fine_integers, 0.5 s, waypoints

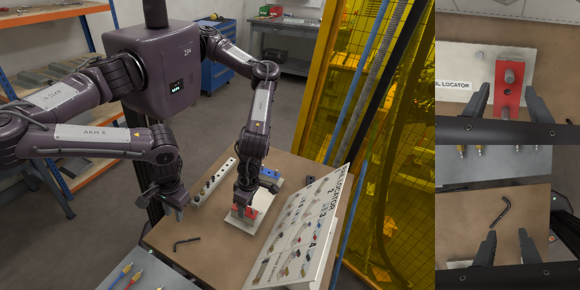R 301 -284 158, 0 1 -100, -100 -1 0, 32. L 448 -85 72, 0 0 -100, 1 -100 0, 52. Base. Camera 658 -590 772, -43 67 -61, 84 54 0
30095,-28439,15814,-22321,21998,114,3202,44832,-8462,7204,-31398,-136,-64,5224,0,0,0

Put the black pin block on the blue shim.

30087,-28452,15812,-22323,22001,110,3202,46495,-4348,11915,-31339,1864,-85,5224,-12,-21,-1
